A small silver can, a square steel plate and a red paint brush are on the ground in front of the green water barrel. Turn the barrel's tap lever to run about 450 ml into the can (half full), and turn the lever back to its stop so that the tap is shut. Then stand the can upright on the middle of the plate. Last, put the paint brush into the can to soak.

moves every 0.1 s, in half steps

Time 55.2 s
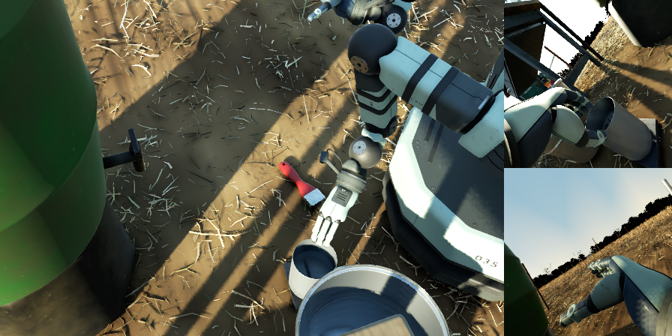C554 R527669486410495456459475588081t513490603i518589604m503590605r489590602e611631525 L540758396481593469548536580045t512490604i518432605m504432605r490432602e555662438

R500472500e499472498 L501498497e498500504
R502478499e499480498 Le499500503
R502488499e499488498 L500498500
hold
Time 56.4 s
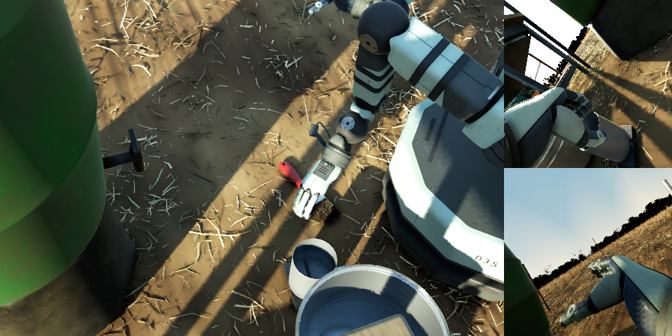C554 R527665485410495456459475588081t513490603i518589604m503590605r489590602e611626525 L530751413486596477562526574045t512490604i518432605m504432605r490432602e558650438

L455488597510522486500
L461500603510524486500e502494499
L471516604510524486500e493518500
L482532599511522488500
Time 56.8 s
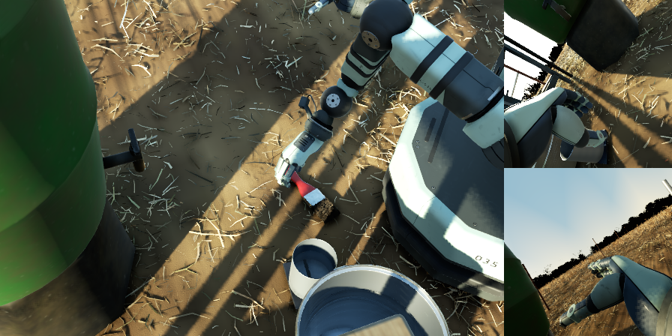C554 R527665485410495456459475588081t513490603i518589604m503590605r489590602e611626525 L523752435492599486576515564045t512490604i518432605m504432605r490432602e559648438

L495548596510520489500e500550519
L508560587508516490500e497566518
L518572576506514491500e495584515
L524578568506512494500e506586520
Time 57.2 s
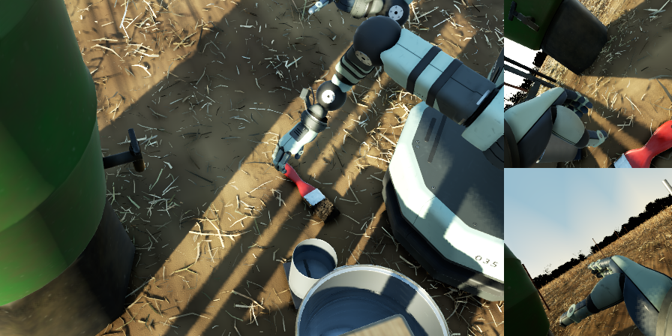C554 R527665485410495456459475588081t513490603i518589604m503590605r489590602e611626525 L525766453498600492583506555045t512490604i518432605m504432605r490432602e558661442

L530580559504510495500e517590523
L532576551505508497500e518590517
L527562535e515578509
L518540521502502499500e515548505
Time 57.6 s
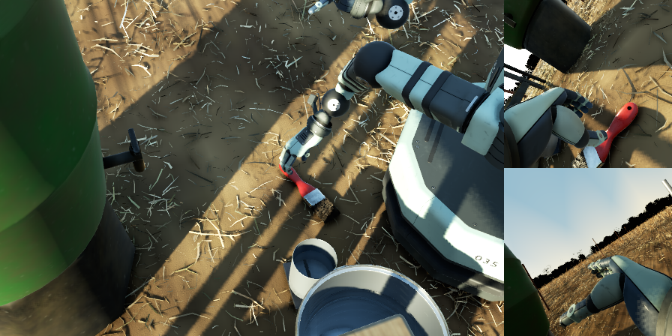C554 R527665486410495456459475588081t513490603i518589604m503590605r489590602e611626525 L531779462500600494586503551045t512490604i518432605m504432605r490432602e562678445

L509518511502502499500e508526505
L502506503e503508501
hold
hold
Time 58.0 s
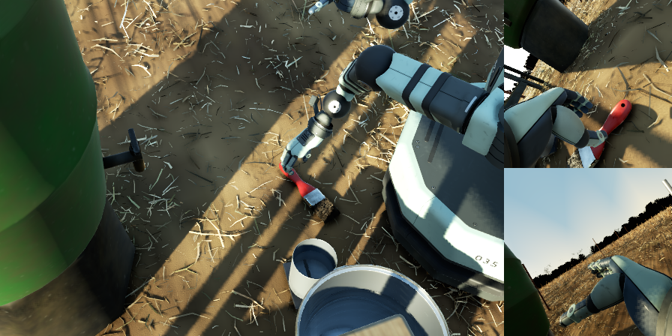C554 R527665485410495456459475588081t513490603i518589604m503590605r489590602e611626525 L532782463501600495586502551045t512490604i518432605m504432605r490432602e563681446

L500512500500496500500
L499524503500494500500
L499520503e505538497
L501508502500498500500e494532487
